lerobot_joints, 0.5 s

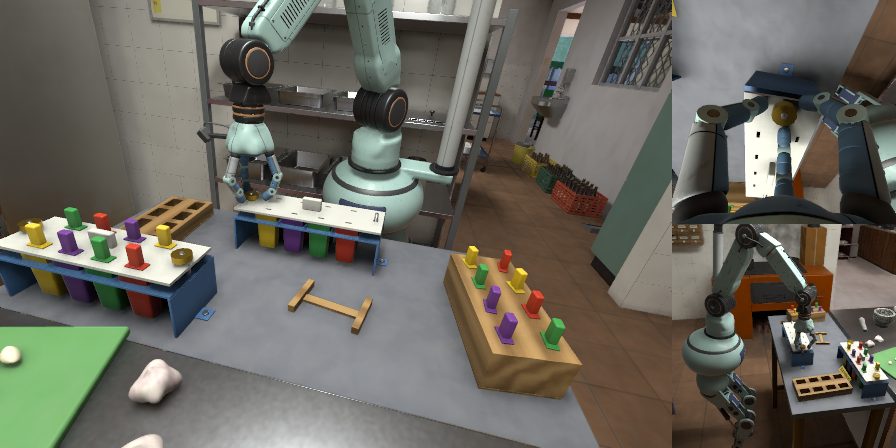R joints 25 16 115 4 42 166, 378 -177 112, 0 0 -100, -97 24 0, 43, tips 0 -29 146, 27 13 146, -25 15 146. Torso joints 280. Base. Camera 947 177 383, -86 -24 -45, -31 95 8
{"j1.pos": 24.6, "j2.pos": 16.1, "j3.pos": 115.3, "j4.pos": 4.5, "j5.pos": 41.9, "j6.pos": 166.1, "grip.pos": 30, "thumb_x.pos": 0.0, "thumb_y.pos": -29.0, "thumb_z.pos": 146.0, "index_x.pos": 26.8, "index_y.pos": 12.6, "index_z.pos": 146.2, "middle_x.pos": -25.2, "middle_y.pos": 14.8, "middle_z.pos": 146.4, "t1.pos": 280.4, "forward.pos": 0.0, "left.pos": 0.0, "turn_left.pos": 0.0}

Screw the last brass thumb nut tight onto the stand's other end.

{"j1.pos": 24.7, "j2.pos": 14.2, "j3.pos": 114.8, "j4.pos": 4.3, "j5.pos": 44.4, "j6.pos": 165.8, "grip.pos": 30, "thumb_x.pos": 0.0, "thumb_y.pos": -29.9, "thumb_z.pos": 145.9, "index_x.pos": 26.6, "index_y.pos": 14.8, "index_z.pos": 146.2, "middle_x.pos": -26.0, "middle_y.pos": 14.8, "middle_z.pos": 146.3, "t1.pos": 280.4, "forward.pos": -0.1, "left.pos": -0.3, "turn_left.pos": 0.0}
